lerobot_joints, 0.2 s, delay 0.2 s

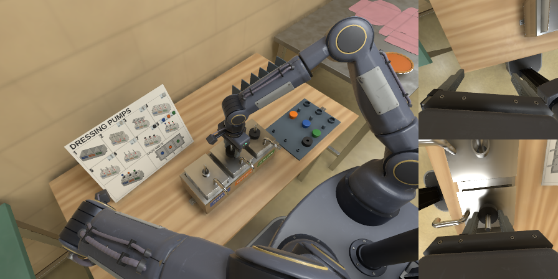R joints -13 57 23 90 -46 56 -28, 464 23 165, 0 0 -100, 100 -1 0, 43. L joints 9 9 -25 101 -14 61 -47, 359 447 303, 0 0 -100, -35 -94 0, 110. Torso joints 586. Base. Camera 157 346 906, 45 -32 -83, -64 -76 -5
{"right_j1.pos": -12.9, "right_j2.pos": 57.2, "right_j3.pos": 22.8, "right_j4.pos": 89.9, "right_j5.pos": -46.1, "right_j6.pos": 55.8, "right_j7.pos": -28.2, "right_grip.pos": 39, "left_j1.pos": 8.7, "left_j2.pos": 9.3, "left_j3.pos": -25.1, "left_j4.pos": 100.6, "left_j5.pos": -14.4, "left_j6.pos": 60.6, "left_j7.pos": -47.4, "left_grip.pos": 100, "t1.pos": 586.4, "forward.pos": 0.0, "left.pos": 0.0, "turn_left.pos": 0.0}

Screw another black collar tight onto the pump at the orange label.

{"right_j1.pos": -19.8, "right_j2.pos": 55.7, "right_j3.pos": 12.7, "right_j4.pos": 90.2, "right_j5.pos": -37.1, "right_j6.pos": 51.2, "right_j7.pos": 18.5, "right_grip.pos": 27, "left_j1.pos": 8.8, "left_j2.pos": 9.5, "left_j3.pos": -25.1, "left_j4.pos": 100.7, "left_j5.pos": -14.3, "left_j6.pos": 60.2, "left_j7.pos": -47.5, "left_grip.pos": 100, "t1.pos": 588.5, "forward.pos": 0.0, "left.pos": 0.1, "turn_left.pos": 0.0}
